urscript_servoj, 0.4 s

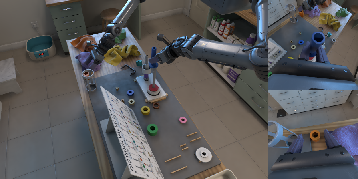R joints 49 30 -82 59 -7 -28 -95, 696 -235 877, 73 3 -68, 3 -100 -1, 69. L joints 73 56 -111 131 -15 -28 -106, 378 55 1053, 37 -63 -68, -86 -50 0, 25. Torso joints 650. Base. Camera 741 789 1697, -22 -65 -73, -94 35 -2
servoj([0.8510, 0.5235, -1.4302, 1.0325, -0.1194, -0.4820, -1.6498]) # right
rq_move(67) # right
servoj([1.2753, 0.9792, -1.9312, 2.2925, -0.2553, -0.4802, -1.8485]) # left
rq_move(187) # left
set_torso([0.650])
set_base([0.000, 0.000, 0.0000])

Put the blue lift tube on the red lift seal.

servoj([0.8565, 0.4610, -1.4273, 0.9237, -0.1141, -0.4706, -1.6487]) # right
servoj([1.2517, 0.9923, -1.9422, 2.3010, -0.2267, -0.4873, -1.8851]) # left
rq_move(211) # left
set_base([0.000, 0.000, 0.0002])
